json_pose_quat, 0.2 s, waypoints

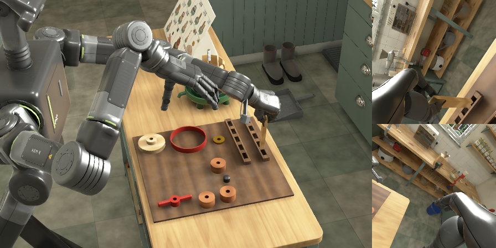R 457 -206 514, 7 -5 -100, 99 9 7, 96, tips 15 -12 123, 21 106 124, 4 106 125, -13 107 122, -28 104 102. L 681 180 163, -2 40 -91, -100 -7 0, 0, tips 15 -37 124, 16 -55 126, 7 -43 68, -10 -40 61, -21 -40 54. Base. Camera 524 -1361 1357, -5 79 -62, 100 4 -4
{"right": {"position": [0.457, -0.206, 0.514], "rotation": [0.045, 0.673, 0.738, 0.005], "gripper": 0.096, "thumb": [0.015, -0.012, 0.123], "index": [0.021, 0.106, 0.124], "middle": [0.004, 0.106, 0.125], "ring": [-0.013, 0.107, 0.122], "little": [-0.028, 0.104, 0.102]}, "left": {"position": [0.681, 0.180, 0.163], "rotation": [0.142, -0.714, 0.668, 0.150], "gripper": 0.000, "thumb": [0.015, -0.037, 0.124], "index": [0.016, -0.055, 0.126], "middle": [0.007, -0.043, 0.068], "ring": [-0.010, -0.040, 0.061], "little": [-0.021, -0.040, 0.054]}, "base": [0.000, 0.000, 0.000]}

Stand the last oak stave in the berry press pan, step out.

{"right": {"rotation": [0.045, 0.673, 0.738, 0.004]}, "left": {"position": [0.680, 0.180, 0.165], "rotation": [0.142, -0.714, 0.668, 0.152], "gripper": 0.001, "thumb": [0.016, -0.048, 0.120], "index": [0.018, -0.045, 0.122], "middle": [0.007, -0.043, 0.065], "ring": [-0.010, -0.041, 0.058], "little": [-0.021, -0.040, 0.052]}}
